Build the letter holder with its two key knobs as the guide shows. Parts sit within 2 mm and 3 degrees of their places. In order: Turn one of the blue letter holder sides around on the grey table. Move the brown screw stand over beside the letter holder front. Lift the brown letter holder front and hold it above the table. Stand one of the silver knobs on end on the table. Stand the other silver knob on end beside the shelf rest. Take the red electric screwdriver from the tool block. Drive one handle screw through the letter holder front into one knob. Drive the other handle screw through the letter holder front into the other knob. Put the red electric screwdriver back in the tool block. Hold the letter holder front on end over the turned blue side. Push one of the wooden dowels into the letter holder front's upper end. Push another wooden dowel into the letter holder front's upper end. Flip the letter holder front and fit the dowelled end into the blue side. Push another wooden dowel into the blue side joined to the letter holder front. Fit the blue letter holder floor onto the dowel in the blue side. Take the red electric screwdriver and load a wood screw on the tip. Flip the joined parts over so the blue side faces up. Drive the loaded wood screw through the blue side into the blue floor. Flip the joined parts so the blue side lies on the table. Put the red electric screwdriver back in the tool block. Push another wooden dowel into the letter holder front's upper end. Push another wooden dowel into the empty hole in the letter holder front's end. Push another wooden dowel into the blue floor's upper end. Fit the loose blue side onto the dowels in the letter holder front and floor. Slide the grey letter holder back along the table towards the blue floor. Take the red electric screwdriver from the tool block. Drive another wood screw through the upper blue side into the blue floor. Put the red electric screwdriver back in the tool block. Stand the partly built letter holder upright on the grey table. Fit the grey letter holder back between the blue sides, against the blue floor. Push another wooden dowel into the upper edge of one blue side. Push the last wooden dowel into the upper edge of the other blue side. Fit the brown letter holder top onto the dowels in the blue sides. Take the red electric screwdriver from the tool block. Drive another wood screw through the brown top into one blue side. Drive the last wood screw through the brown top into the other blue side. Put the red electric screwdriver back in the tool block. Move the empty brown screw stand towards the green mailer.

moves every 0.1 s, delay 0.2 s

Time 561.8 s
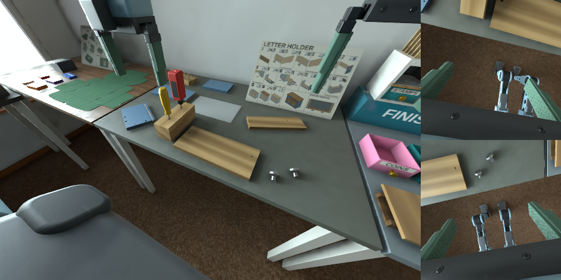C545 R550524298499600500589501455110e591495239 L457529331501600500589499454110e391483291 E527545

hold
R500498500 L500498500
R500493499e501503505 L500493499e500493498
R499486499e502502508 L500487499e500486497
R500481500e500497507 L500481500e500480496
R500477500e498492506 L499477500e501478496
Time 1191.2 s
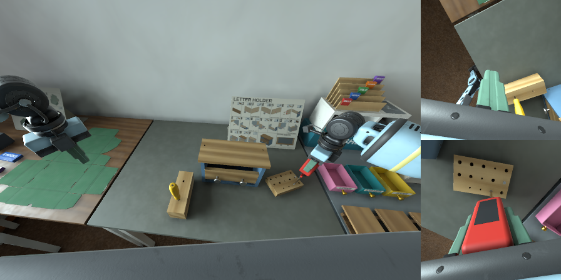C545 R597620335500600500577500564042e632559267 L396588321500600500569500573000e356532255 E497545

R500503500
R500500499
R501494500
R500488500
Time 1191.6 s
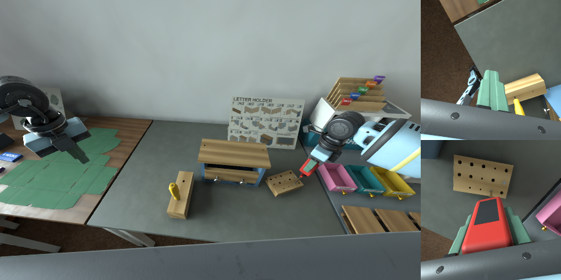C545 R597620335500600500577500564042e632559267 L396588321500600500569500573000e356532255 E497545

R500479500
R500476499
R500479500
R500485500
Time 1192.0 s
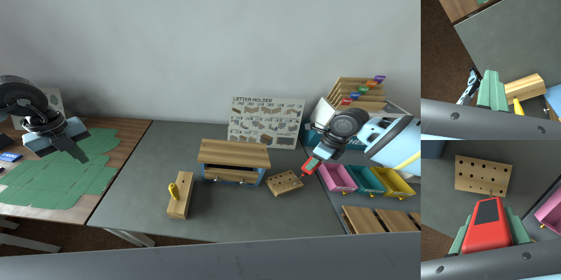C545 R597616334500600500577500564042e632557266 L396588320500600500569500573000e355532255 E497545

R500492500
hold
hold
hold
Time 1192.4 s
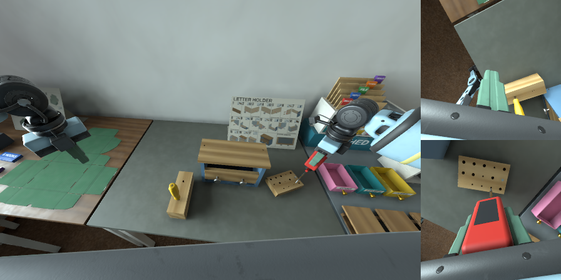C545 R597609334500600500577500564042e632556267 L396588321500600500569500573000e355532255 E497545

R496486502
R492473504500499500500e497491508
R489461505
R488455506500498500500
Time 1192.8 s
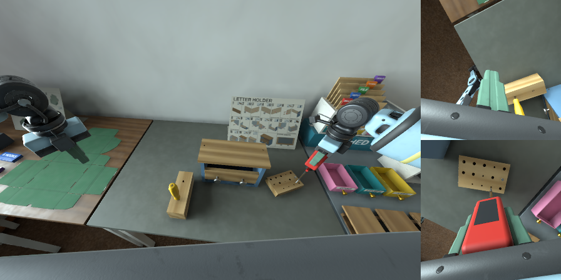C545 R596605335500600500577500564042e632554268 L396588321500600500569500573000e355532255 E497545

R487452507500498500500
R486453507500498500500
R481456510500498500500
R475460513500498500500e483479525
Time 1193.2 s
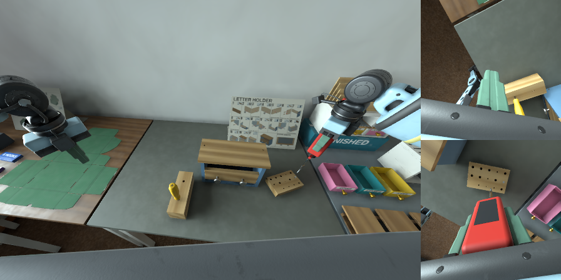C545 R591589337500600500575500566042e629551273 L396588321500600500569500573000e355532255 E497545

R468470517500497500500e480471526
R462478519500497500500e476471527
R459487521500497500500e472479528
R459492521500498500500e471482526
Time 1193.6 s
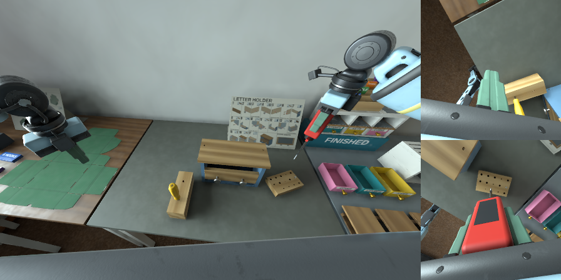C545 R579572344500600500572500569042e619539287 L396588321500600500569500573000e355532255 E497545

R463498519500498500500e473487522
R468502517501498500500e475494519
R474504514501498500500
R479504511
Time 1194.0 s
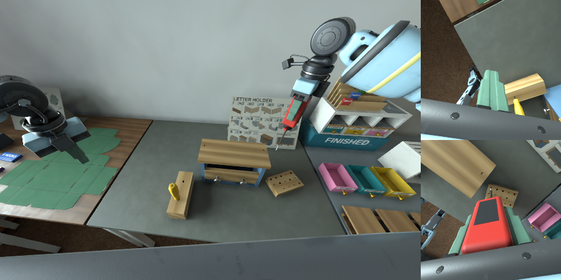C545 R564569352500600499570501571042e610534294 L396588320500600500569500573000e355532255 E497545

R488504506
hold
hold
hold
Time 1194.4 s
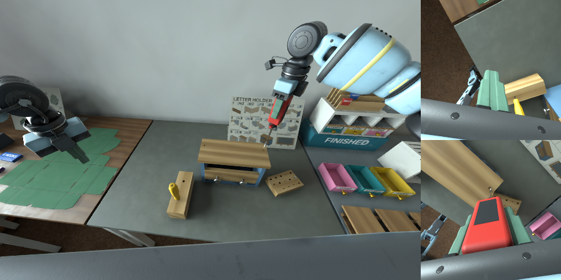C545 R555571357500600500569500573042e603534300 L396588321500600500569500573000e356532255 E497545

R500499500
hold
R499501499
R500503498
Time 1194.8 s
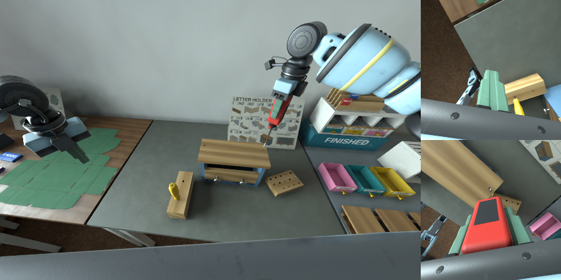C545 R555571357500600500569500573042e603534300 L396588321500600500569500573000e355532255 E497545

R500504497
R500504497
R500504498
R500505499
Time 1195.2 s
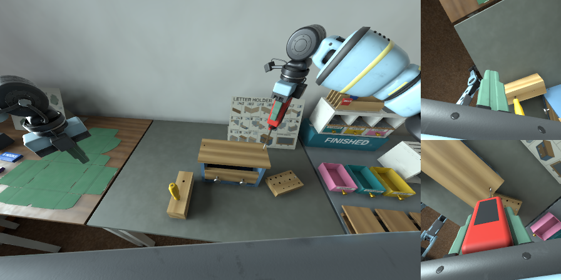C545 R555573356500600500569500573042e603535300 L396588321500600500569500573000e355532255 E497545

R499505499
R499505500
R500504500
R500505500
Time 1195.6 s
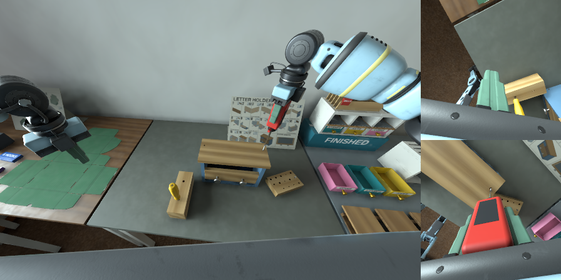C545 R555576356500600500569500573042e604537300 L396588321500600500569500573000e355532255 E497545

R500505499
R500505499
R500504500
R500504500
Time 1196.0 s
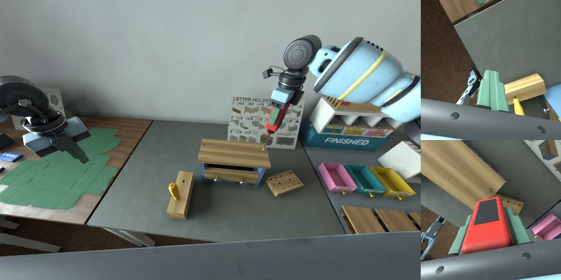C545 R555578356500600500569500573042e604538299 L396588321500600500569500573000e355532255 E497545

R500505500
R500499500
hold
hold
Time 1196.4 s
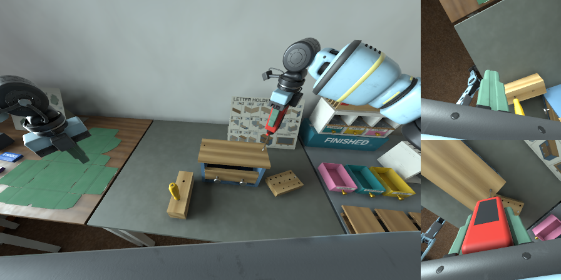C545 R555579356500600500569500573042e604539300 L396588321500600500569500573000e355532255 E497545

hold
hold
hold
hold
R501502499
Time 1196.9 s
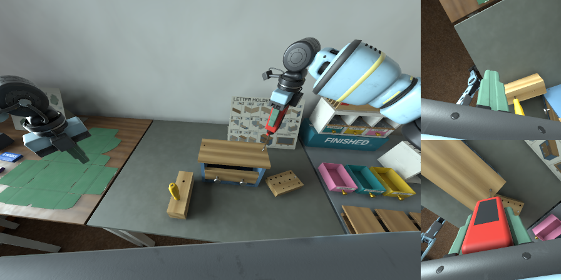C545 R555579356500600500569500573042e604538300 L396588321500600500569500573000e355532255 E497545

R502505499
R502508499
R502510500
R501511500
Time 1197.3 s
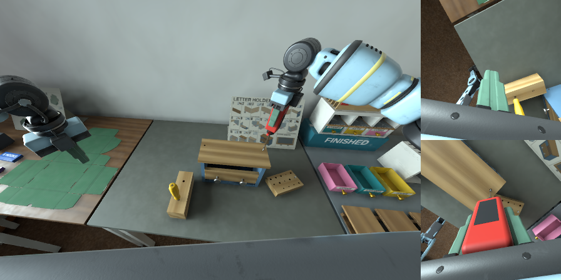C545 R555579356500600501569500573042e605539299 L396588321500600500569500573000e356532255 E497545

R501512500
hold
hold
hold
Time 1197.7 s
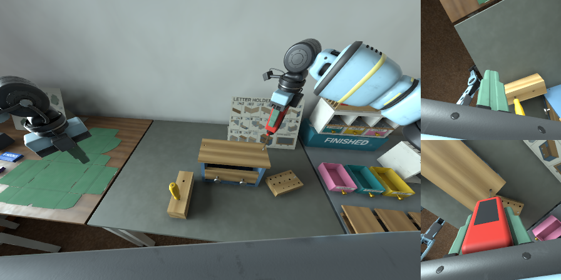C545 R555579356500600501568500573042e605539300 L396589321500600500569500573000e356532256 E497545

hold
R502511500
R502511500
hold
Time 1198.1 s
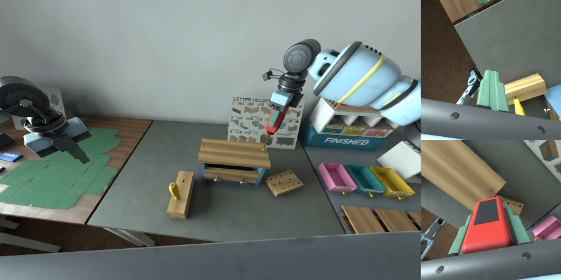C545 R555580356500600501568500573042e605539300 L396589321500600500569500573000e356532256 E497545

R502511500
hold
R502511500
hold
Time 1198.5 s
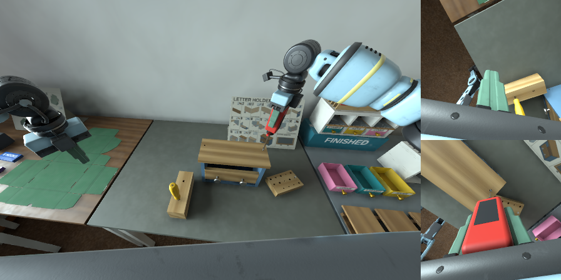C545 R555580356499600501568500573042e605539300 L396588321500600500569500573000e356532256 E497545

hold
hold
hold
hold
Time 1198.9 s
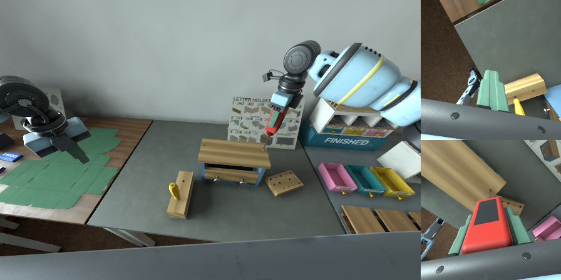C545 R555580356499600501568500573042e605540299 L396588321500600500569500573000e356532256 E497545

hold
R501510499
R501511499
hold
